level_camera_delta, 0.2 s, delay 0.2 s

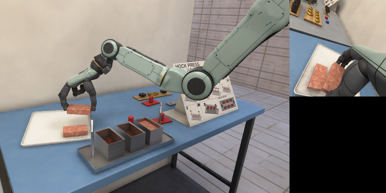R -241 341 801, -2 100 0, -100 -2 -6, 86, tips 19 1 149, 30 106 150, 8 106 150, -13 52 67. Base. Camera 448, 2 33 94, 100 -6 0

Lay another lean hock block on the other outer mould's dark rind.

R557488436499544499485t500516501i500492500m500492499r500500500 B500500500
